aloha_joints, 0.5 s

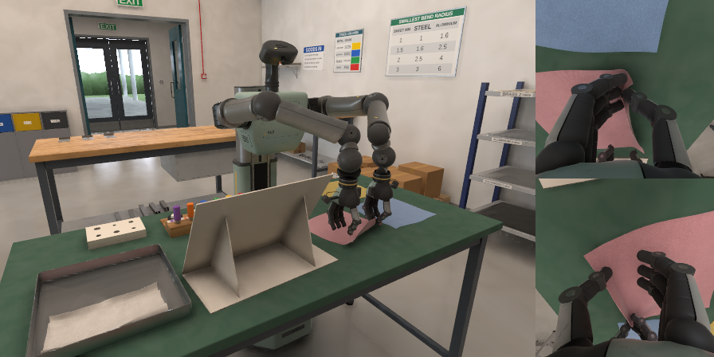R joints 104 4 -123 63 -66 27 -30, 638 -65 48, -2 1 -100, -100 -1 2, 36, tips 0 -28 145, 23 26 147, 0 26 146, -23 26 147. L joints 100 11 -116 67 -72 18 -34, 632 100 37, 0 0 -100, 100 -1 0, 0, tips 0 6 142, 23 -6 145, 0 -12 146, -23 -6 145. Torso joints 681. Base. Camera 1381 -801 537, -82 48 -30, 51 86 0
[1.741, 0.199, -2.017, 1.171, -1.251, 0.308, -0.591, 0.00, 0.000, 0.006, 0.142, 0.023, -0.006, 0.145, 0.000, -0.012, 0.146, -0.023, -0.006, 0.145, 1.808, 0.078, -2.153, 1.107, -1.154, 0.476, -0.519, 0.29, 0.000, -0.028, 0.145, 0.023, 0.026, 0.147, 0.000, 0.026, 0.146, -0.023, 0.026, 0.147, 0.681, 0.000, 0.000, 0.000]

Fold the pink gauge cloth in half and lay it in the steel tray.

[1.741, 0.199, -2.017, 1.171, -1.251, 0.308, -0.592, 0.00, 0.000, 0.003, 0.141, 0.023, -0.007, 0.145, 0.000, -0.007, 0.144, -0.023, -0.006, 0.145, 1.805, 0.015, -2.220, 1.007, -1.118, 0.534, -0.686, 0.29, 0.000, -0.027, 0.145, 0.023, 0.026, 0.147, 0.000, 0.026, 0.146, -0.023, 0.026, 0.147, 0.681, 0.000, 0.000, 0.000]
